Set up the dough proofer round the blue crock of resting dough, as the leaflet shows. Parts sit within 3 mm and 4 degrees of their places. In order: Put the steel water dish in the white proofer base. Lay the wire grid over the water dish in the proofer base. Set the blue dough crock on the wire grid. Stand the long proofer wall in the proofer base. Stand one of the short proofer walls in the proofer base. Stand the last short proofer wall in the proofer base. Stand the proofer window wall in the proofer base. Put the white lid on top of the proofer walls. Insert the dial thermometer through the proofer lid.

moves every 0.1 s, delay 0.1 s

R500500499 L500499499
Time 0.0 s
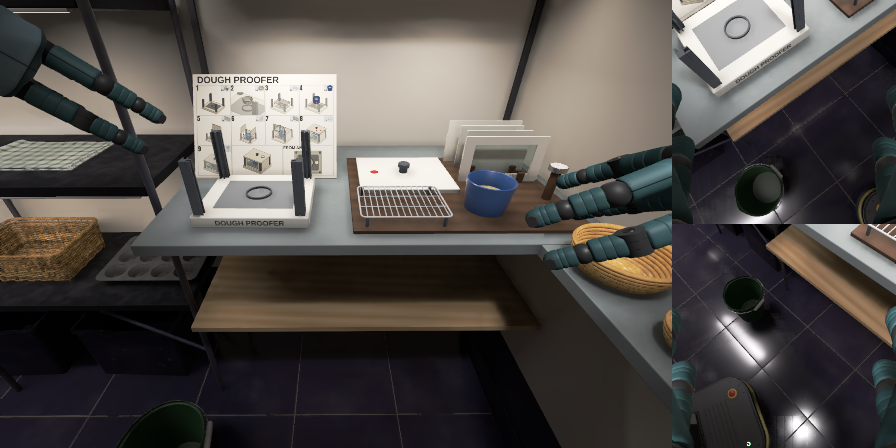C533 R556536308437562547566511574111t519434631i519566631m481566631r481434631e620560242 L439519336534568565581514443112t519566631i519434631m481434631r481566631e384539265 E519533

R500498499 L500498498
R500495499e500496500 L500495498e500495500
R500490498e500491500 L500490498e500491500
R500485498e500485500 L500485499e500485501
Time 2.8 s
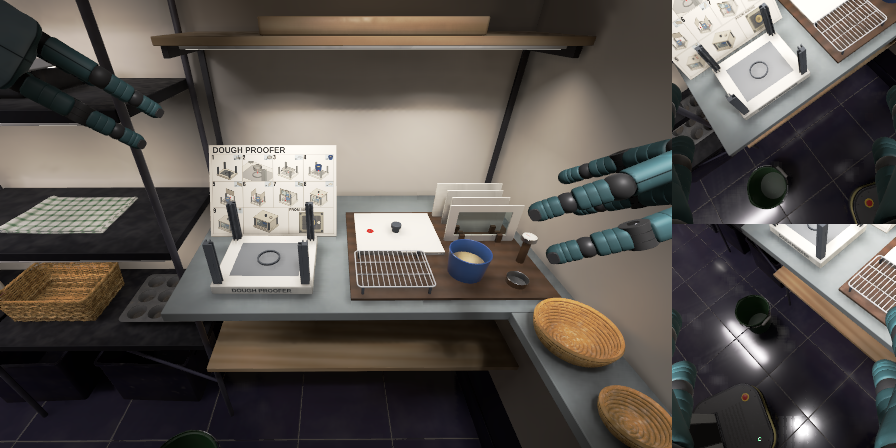C533 R556534308437562547566511574111t519434631i519566631m481566631r481434631e619560243 L439517336534568565581514443112t519566631i519434631m481434631r481566631e384538264 E519533

R500473498e500473500 L500472498e500472500
R501473499e500473500 L501473498e500474501
R501476498e500476499 L501476498e500477502
R500481498e501479498 L501481498e499483504
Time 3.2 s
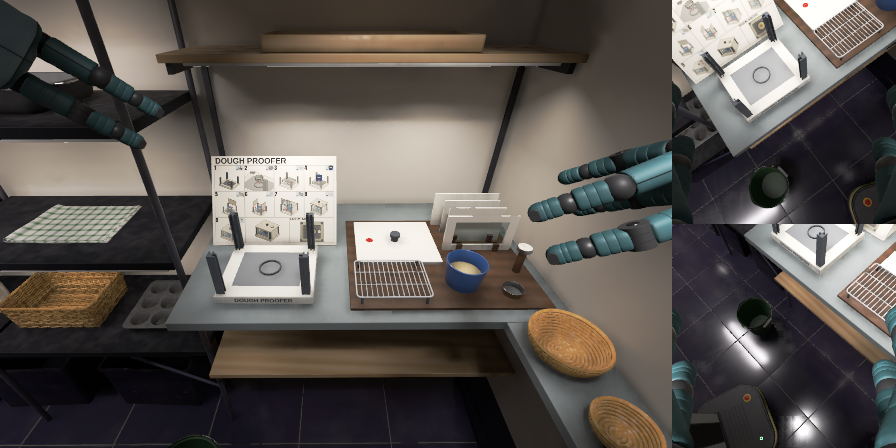C533 R556534308437562547566511574111t519434631i519566631m481566631r481434631e619559243 L439518336534568565581513443112t519566631i519434631m481434631r481566631e384537264 E519533

R500486498e501485498 L500486498e499488503
L500492499
hold
hold
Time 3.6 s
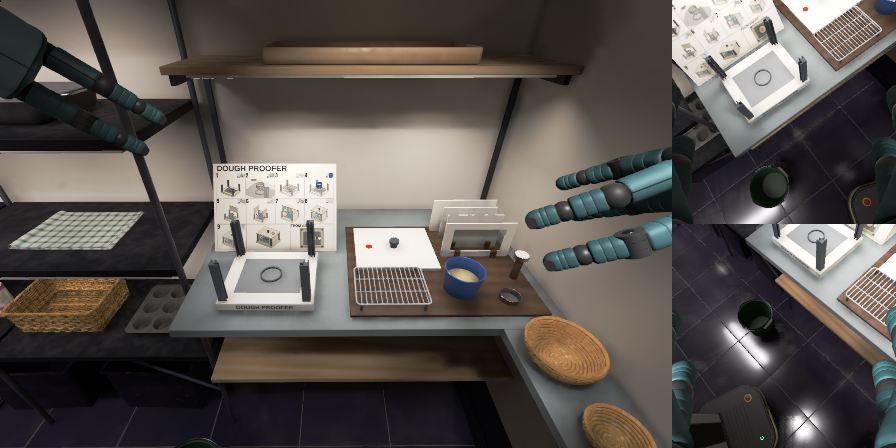C533 R556536308437562547566511574111t519434631i519566631m481566631r481434631e620560242 L439519336534568565581513443112t519566631i519434631m481434631r481566631e384539265 E519533

hold
hold
B501500501
B506502504
B514505509
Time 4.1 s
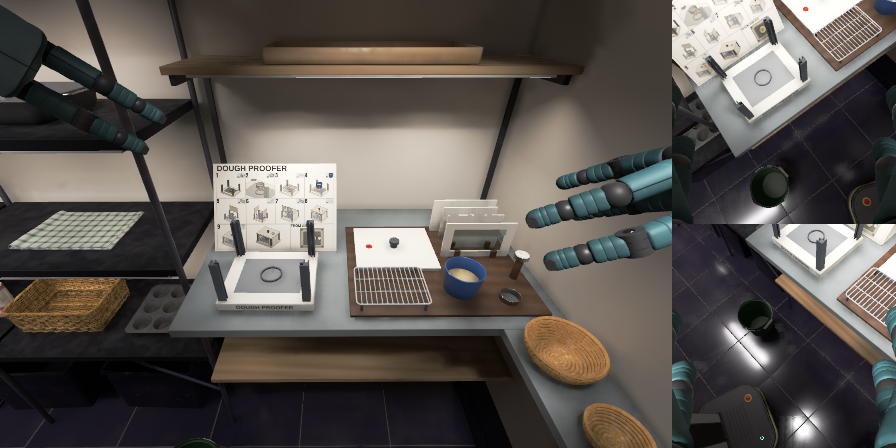C533 R556536308437562547566511574111t519434631i519566631m481566631r481434631e620560242 L439519336534568565581514443112t519566631i519434631m481434631r481566631e384539265 E519533

R500500502 L500500501 B523508514
B531511519
B538514523
B544516527
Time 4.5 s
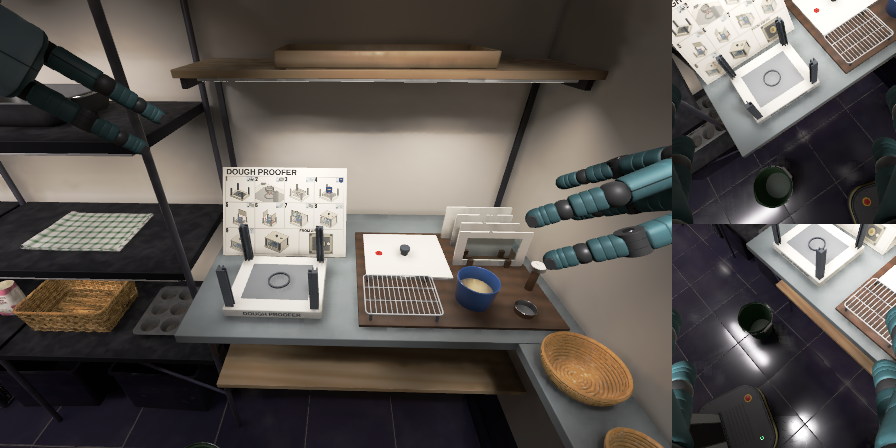C533 R556536308437562547566511574111t519434631i519566631m481566631r481434631e619560247 L439519336534568565581514443112t519566631i519434631m481434631r481566631e383539268 E519533

B549517530
B552519532
B554520533
B555520534
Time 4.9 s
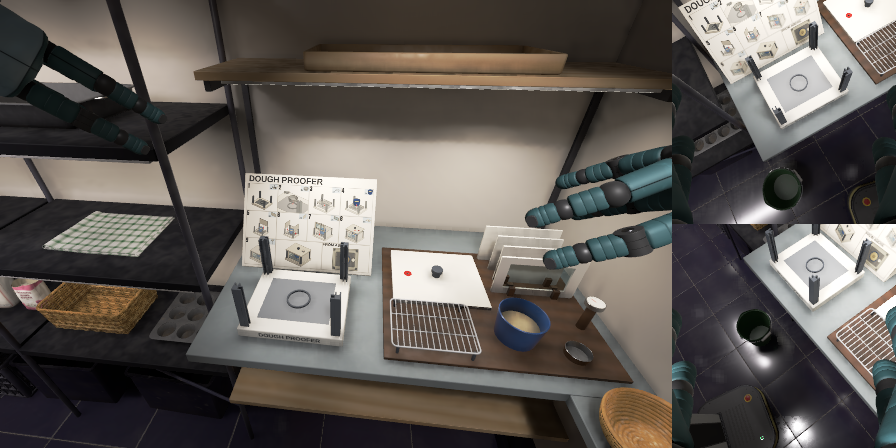C533 R556536308437562547566511574111t519434631i519566631m481566631r481434631e619560242 L439519336534568565581514443112t519566631i519434631m481434631r481566631e384538265 E519533

B554520534
B552519533
B550518531
B546516528
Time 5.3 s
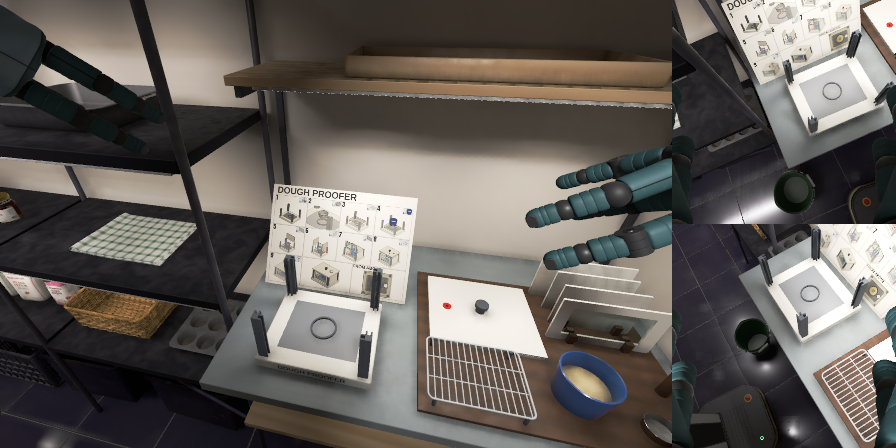C533 R556536308437562547566511574111t519434631i519566631m481566631r481434631e619560241 L439519336534568565581513443112t519566631i519434631m481434631r481566631e384539264 E519533

B540514524
B533512520
B526509516
B518506512
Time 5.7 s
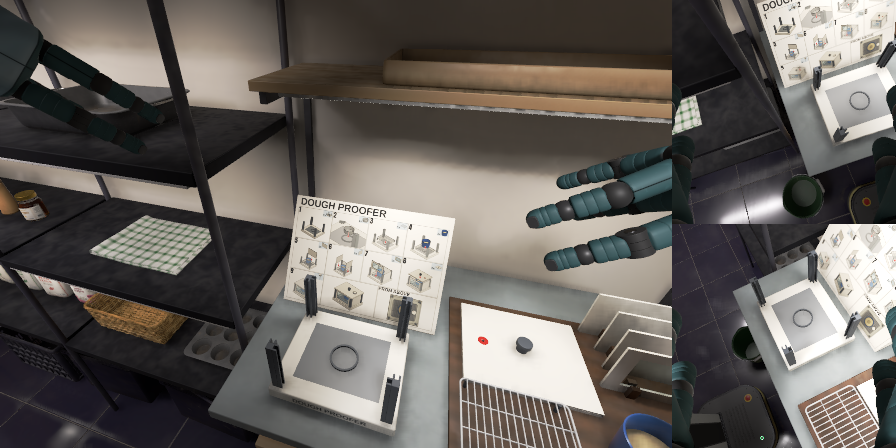C533 R556536307437562547566511574111t519434631i519566631m481566631r481434631e619559240 L439519336534568565581513443112t519566631i519434631m481434631r481566631e384539263 E519533

B509503506
hold
hold
hold
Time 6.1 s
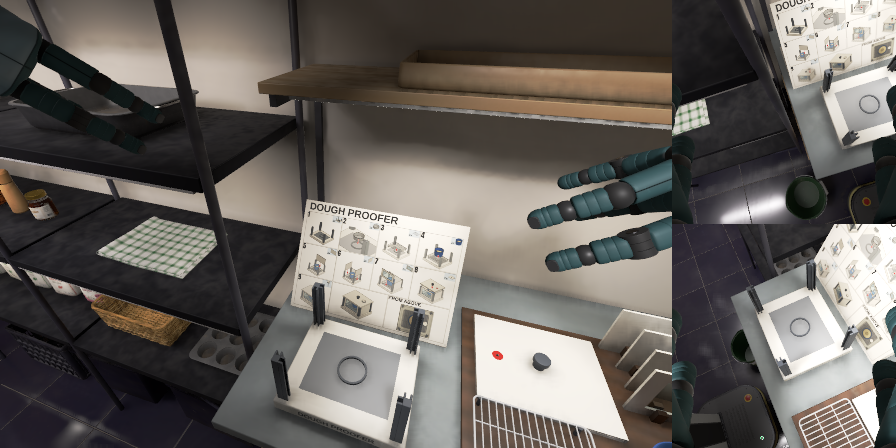C533 R556535307437562547566511574111t519434631i519566631m481566631r481434631e620560241 L439519335534568565581513443112t519566631i519434631m481434631r481566631e384539264 E519533

hold
hold
hold
hold
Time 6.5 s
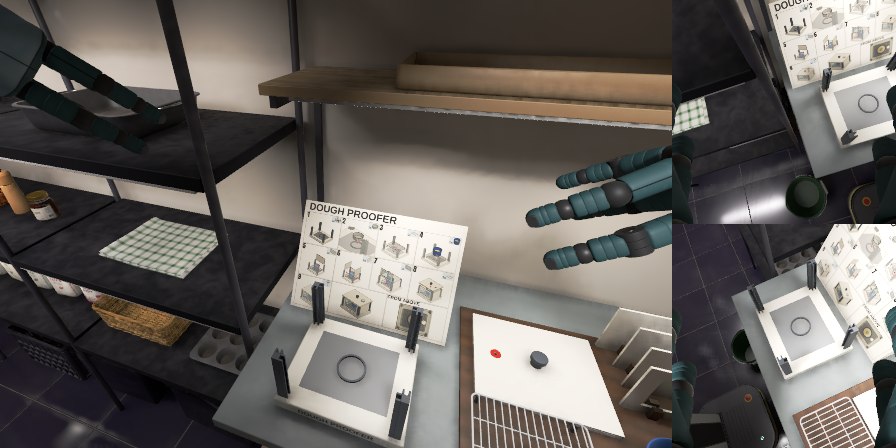C533 R556536308437562547566511574111t519434631i519566631m481566631r481434631e619560242 L439519336534568565581513443112t519566631i519434631m481434631r481566631e384538265 E519533

hold
hold
E492505
E468517
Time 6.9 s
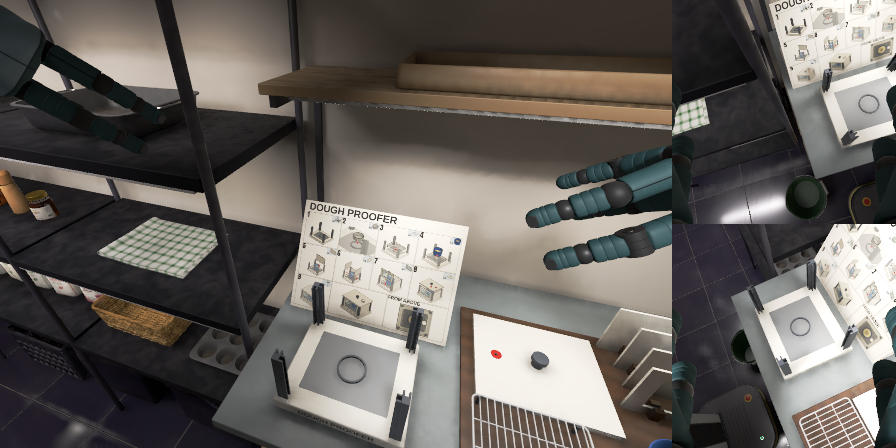C533 R556536308437562547566511574111t519434631i519566631m481566631r481434631e620560242 L439519336534568565581514443112t519566631i519434631m481434631r481566631e384539265 E519533

E435535
E404552
E387561
E388561
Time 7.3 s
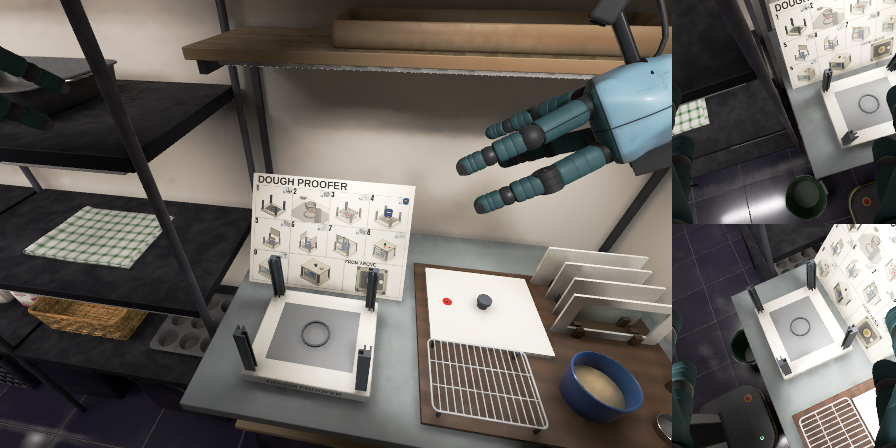C542 R530532322427562527543511590111t519434631i519566631m481566631r481434631e609556276 L410515316515568572594513468112t519566631i519434631m481434631r481566631e377534232 E502542

E409550
E443531
L501500499
hold
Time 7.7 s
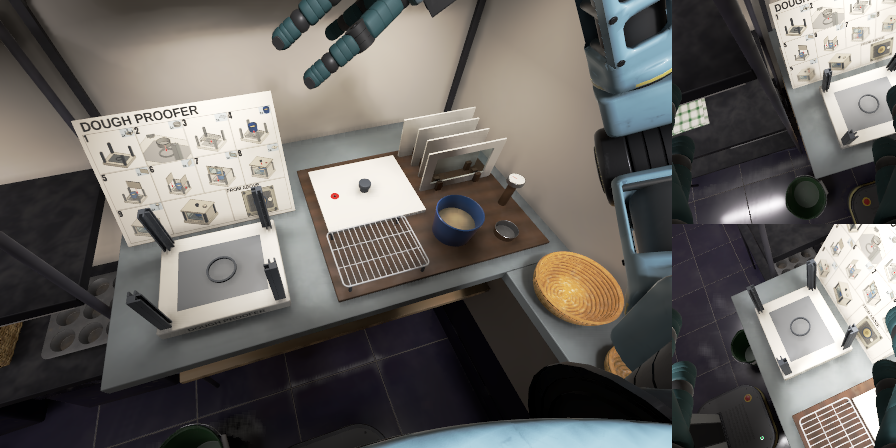C554 R493527329422562499508511599111t519434631i519566631m481566631r481434631e584551315 L383510279488568572599514504112t519566631i519434631m481434631r481566631e383530189 E481554

hold
hold
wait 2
L496493489
L490486479
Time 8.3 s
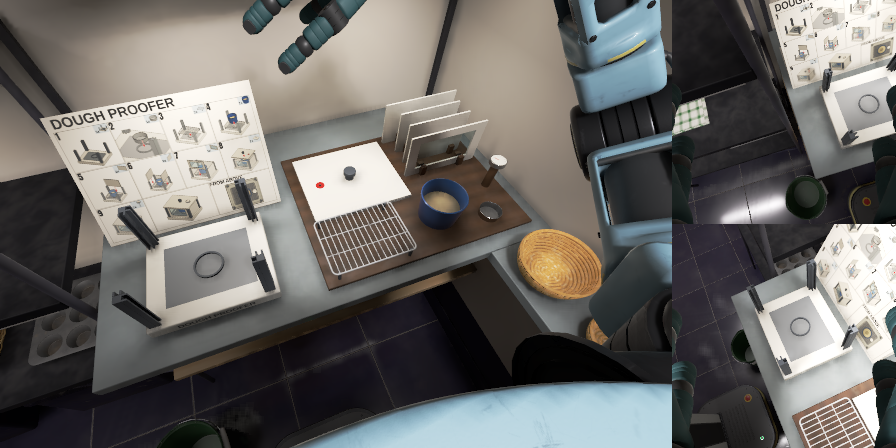C554 R491527329422562497506511599111t519434631i519566631m481566631r481434631e582551316 L382510277486568572599514506112t519566631i519434631m481434631r481566631e384530187 E480554

L484479468
L481475461
L479474458
L480474459
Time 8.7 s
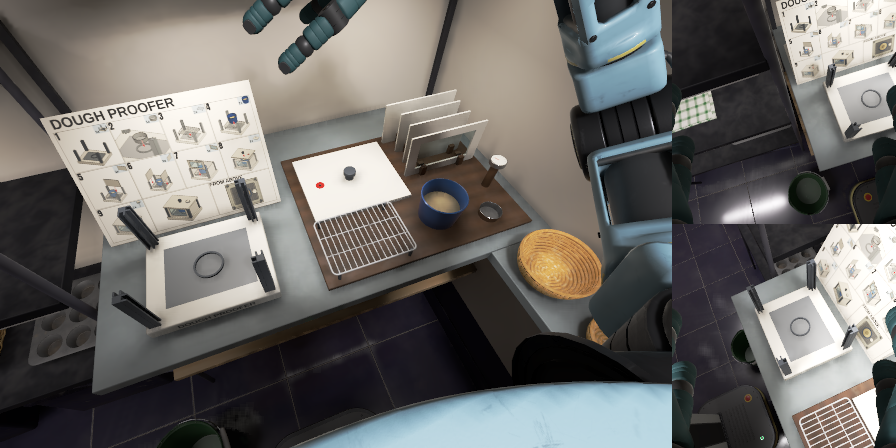C554 R491527329422562497505511599111t519434631i519566631m481566631r481434631e582551316 L377504269487568572599513506112t519566631i519434631m481434631r481566631e384530186 E480554

L482477464
L486480470
L491487480
hold
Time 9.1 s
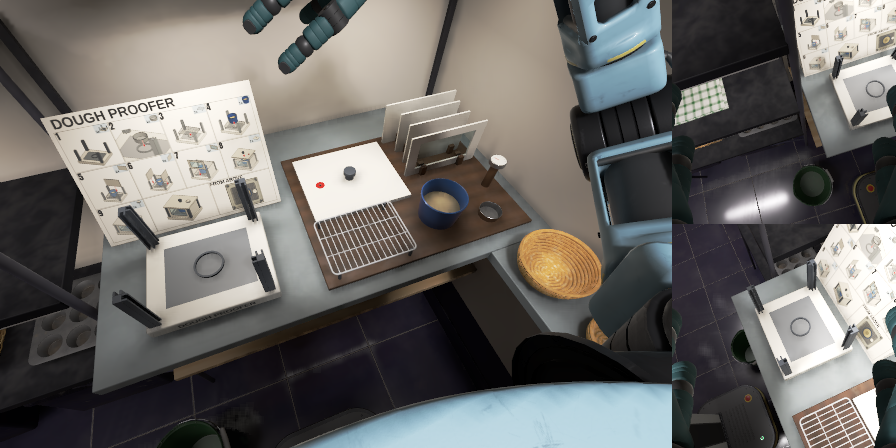C554 R491527329422562497506511599111t519434631i519566631m481566631r481434631e582551317 L371497257487568572599513506112t519566631i519434631m481434631r481566631e386528184 E480554

L500497496
hold
hold
hold
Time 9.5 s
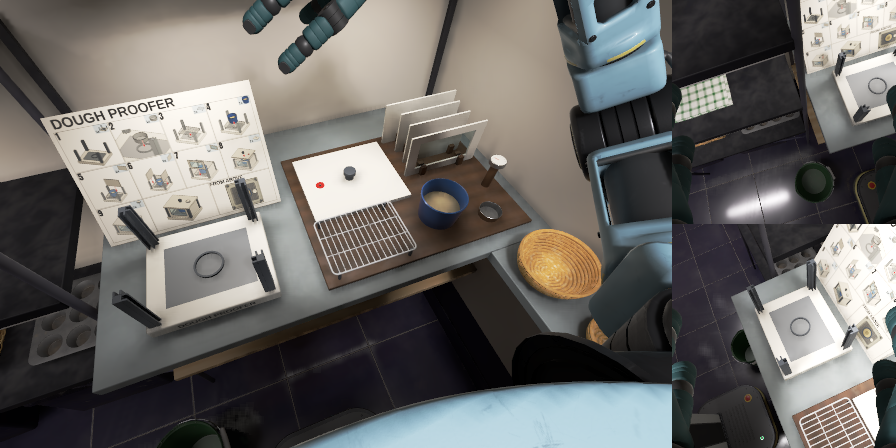C554 R491527329422562497506511599111t519434631i519566631m481566631r481434631e582551317 L369495254486568572599513506112t519566631i519434631m481434631r481566631e387526183 E480554

hold
hold
L503499498
hold
hold
L502499498
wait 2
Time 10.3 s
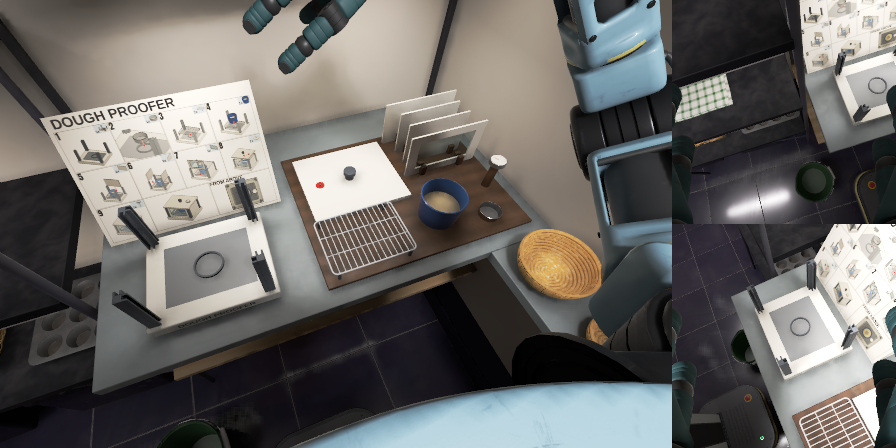C554 R491527329422562497506511599111t519434631i519566631m481566631r481434631e582551317 L370495254486568572599514506112t519566631i519434631m481434631r481566631e387526183 E480554

hold
R501500500
R502501502499500501500
R503503507499501503500
R505507513497501506500e503516497
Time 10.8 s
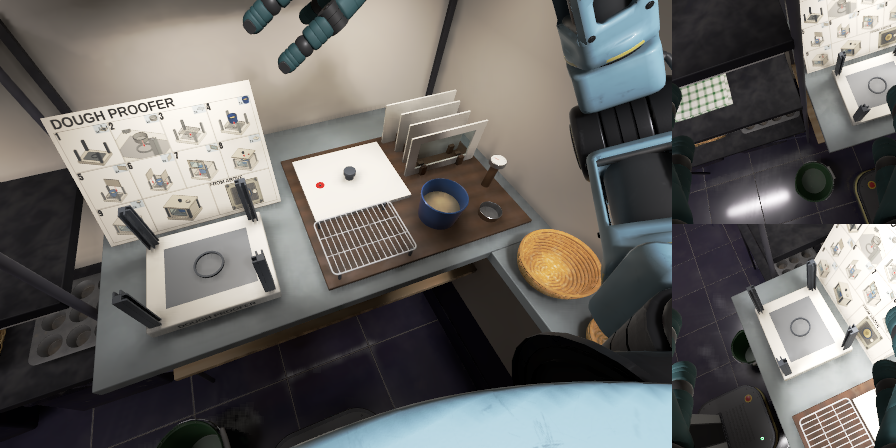C554 R491527329421562497505512599111t519434631i519566631m481566631r481434631e582551317 L370495254486568572599513506112t519566631i519434631m481434631r481566631e387526183 E480554

R507511521496502508500e502523496
R510517529495504510500e504530493
R514523537495506512500e507535489
R520530544494509513500e510539485
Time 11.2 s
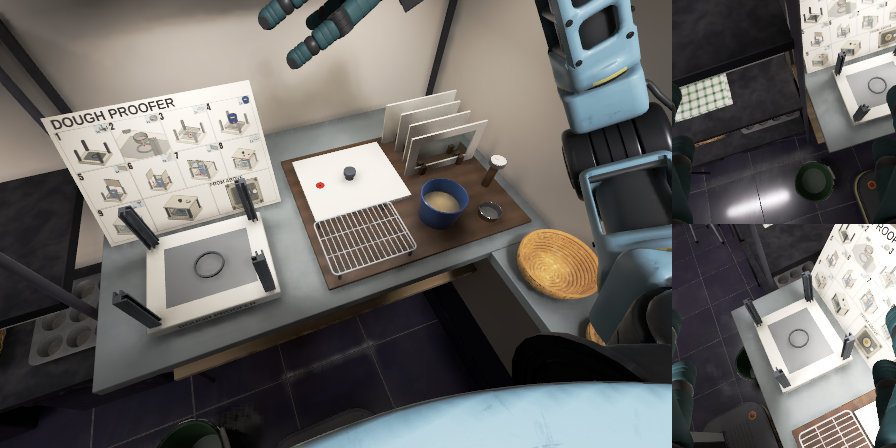C554 R494532339415552497507518598111t519434631i519566631m481566631r481434631e584561314 L370495254486568572599513506112t519566631i519434631m481434631r481566631e387527183 E480554

R527539550494512513500e514542479
R536549555494515512500e515544474
R546559556495518511500e518544467
R557570556496521508500e521542461
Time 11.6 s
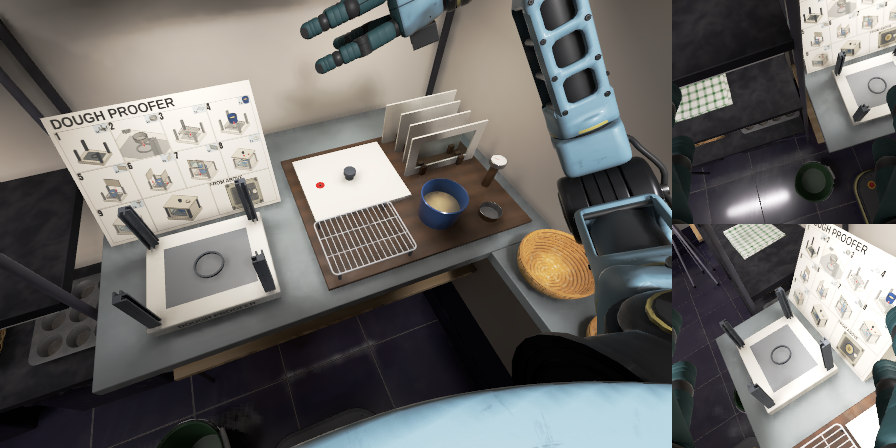C554 R502544354409540505517526595111t519434631i519566631m481566631r481434631e587571309 L370495254486568572599513506112t519566631i519434631m481434631r481566631e387526183 E480554

R568579552497524505500e524538455
R578587546498526500500e526532451
R588591537499527496500
R596592525499527491500
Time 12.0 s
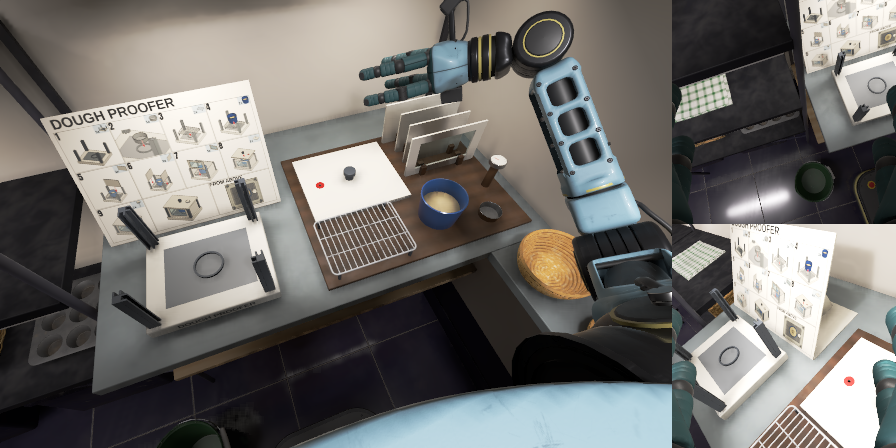C554 R528574374412536531543531585111t519434631i519566631m481566631r481434631e597587290 L370495254487568572599513506112t519566631i519434631m481434631r481566631e386526183 E480554

R601589514500526488500
R603582503500524484500e526504449
R602573494500521482500e525497452
R598563487500519481500e524491457
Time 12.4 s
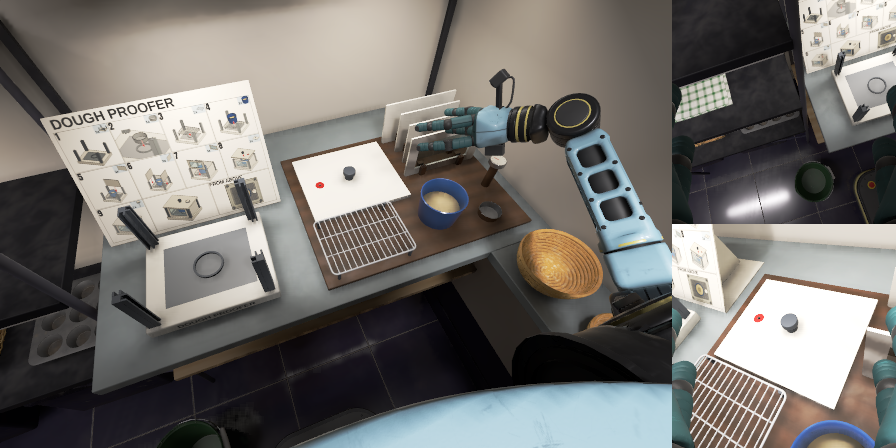C554 R562603378430548554569523569111t519434631i519566631m481566631r481434631e605590273 L370495254486568572599513506112t519566631i519434631m481434631r481566631e386526183 E480554

R590551482499516481500e520489462
R580540480499513482500e517488468
R567530481499510484500e514488474
R553521484499507486500e511490480
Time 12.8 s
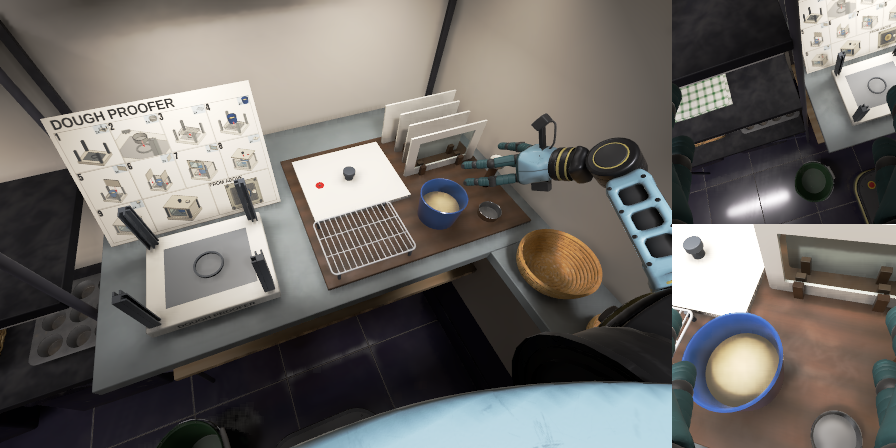C554 R591619372451560563582508557111t519434631i519566631m481566631r481434631e611587261 L370495254486568572599514506112t519566631i519434631m481434631r481566631e386527183 E480554

R537514488500505490500e507492486
R521507493500503494500e504495492
R509503496
hold
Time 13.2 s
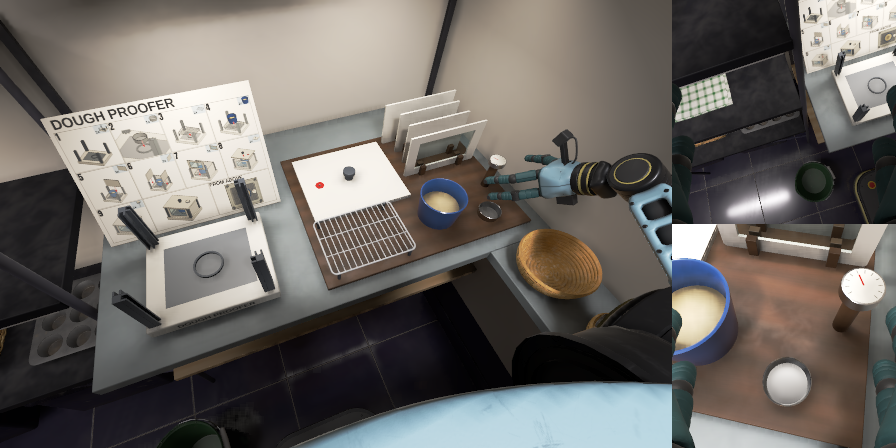C554 R600622370459564565585500553111t519434631i519566631m481566631r481434631e612585258 L370495254486568572599514506112t519566631i519434631m481434631r481566631e386526183 E480554

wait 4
R500499499
hold
hold
R500510499t500504500i500495500m500495500r500504500
R500521499t500512500i500488500m500488500r500512500
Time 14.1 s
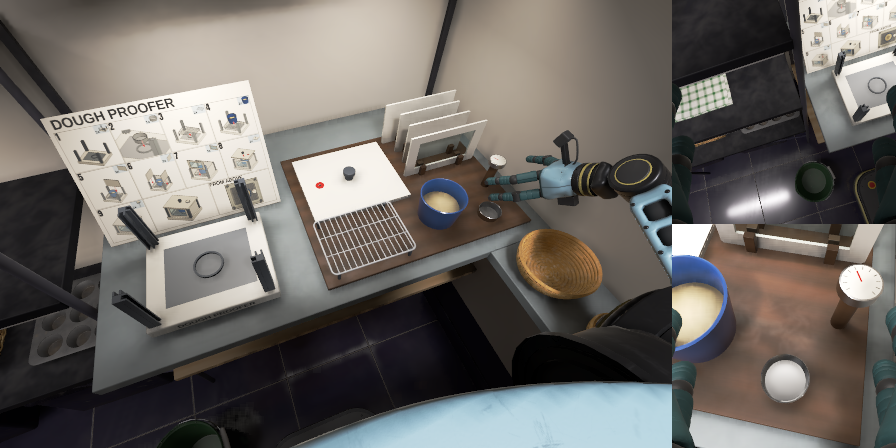C554 R601622369459564565585500553111t519434631i519566631m481566631r481434631e612585258 L370495254486568572599514506112t519566631i519434631m481434631r481566631e386526183 E480554

R500531499t500512500m500488500
R500535499t500511500i500489500m500489500r500511500
R500533499t500511500i500489500m500489500r500511500
R500528499t500510500i500489500m500489500r500511500
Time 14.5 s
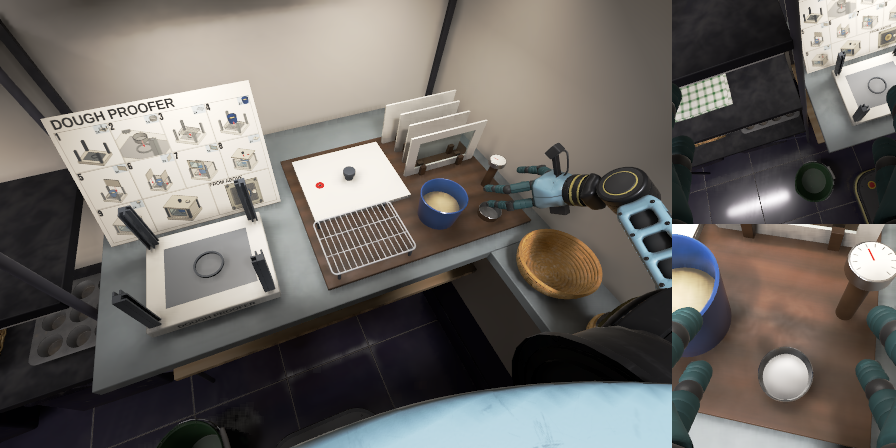C554 R601631369459564565585500553090t519447631i519554631m481553632r481446632e610588258 L370495254486568572599514506112t519566631i519434631m481434631r481566631e386526183 E480554

R500518499t500502500i500495500m500495500r500505500
R500509499t500512499i500481499m500481499r500519499
Rt500503500i500496500m500496500r500504500
Rt500514499i500481498m500481498r500519498
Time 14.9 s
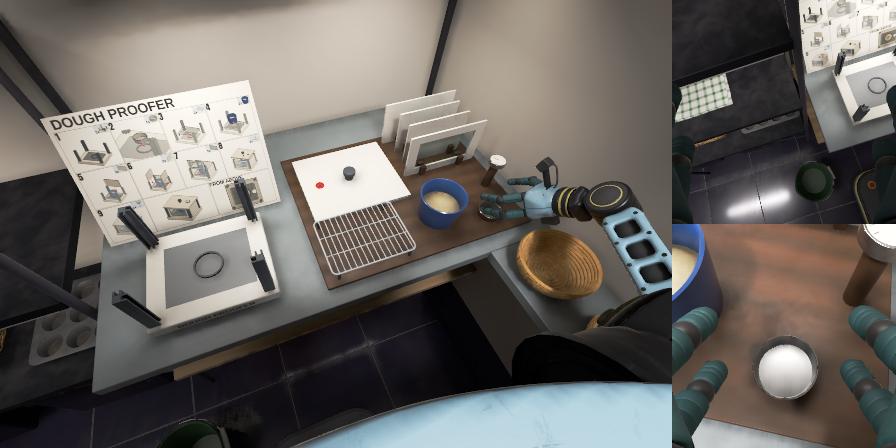C554 R601639369459564565585500553062t519460631i519538632m481538632r481462632e608591259 L370495254486568572599514506112t519566631i519434631m481434631r481566631e386526183 E480554

Rt500496500i500506500m500506500r500494500
Rt500495500r500493500
Ri500510500r500490500
hold
